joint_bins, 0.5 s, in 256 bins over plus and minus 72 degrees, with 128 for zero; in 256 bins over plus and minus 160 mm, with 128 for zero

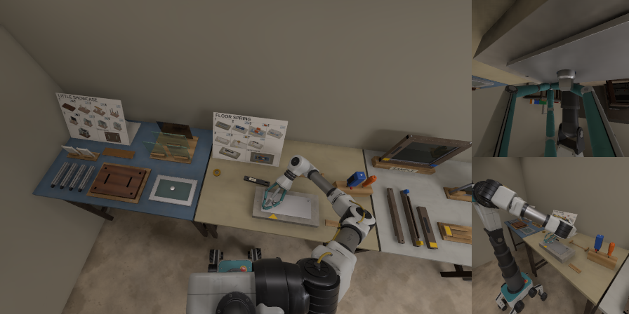R joints 44 48 -68 71 -66 94 -6, 371 -164 67, -57 57 -59, -82 -46 35, 4, tips 0 -8 199, 7 4 199, -8 4 199. Torso joints 430. Base. Camera 49 -11 1159, 50 0 -87, -1 -100 0

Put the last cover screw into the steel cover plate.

128 128 128 127 128 129 127 2 128 128 128 128 128 128 128 128 128 128 128 128 128
